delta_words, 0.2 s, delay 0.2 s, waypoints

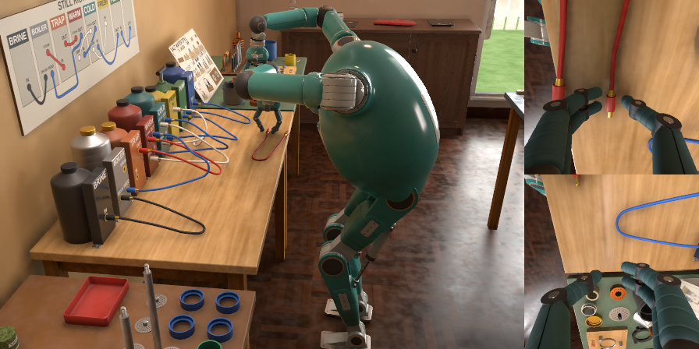R -35 659 2163, -4 100 4, -99 -5 9, 27, tips 0 -23 145, 12 21 146, -12 22 146. L 8 795 1968, -5 100 5, -99 -6 14, 26, tips 0 22 146, 12 -21 147, -12 -21 147. Base. Camera 821, -1 45 89, 100 2 0

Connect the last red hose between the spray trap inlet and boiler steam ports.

R left 1 up 1 open 1t500499500i500500500m500500500 L down 12 away 1 cw 1 close 1t500501500i500499500m500499500 B500500500
